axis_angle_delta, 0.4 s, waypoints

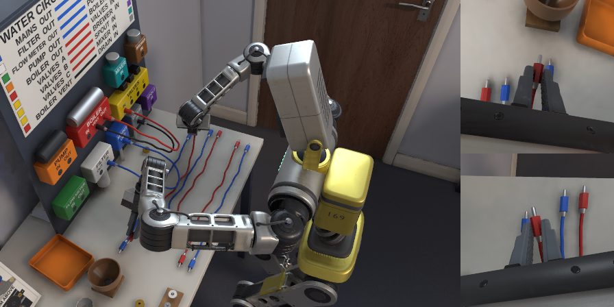R 479 -221 70, 16 -50 -85, -96 -28 -2, 13. L 477 247 68, 9 63 -77, 99 -10 4, 13. Base. Camera -33 853 1265, 22 -63 -75, -94 -35 2

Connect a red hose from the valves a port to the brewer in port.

right position: 2.0 -0.9 9.9; rotation: 0.16 -0.34 0.93 17.6; gripper: 0.0
left position: -1.4 -7.4 11.8; rotation: -0.05 -0.19 -0.98 26.2; gripper: 0.0
base: 0.0 0.0 0.0
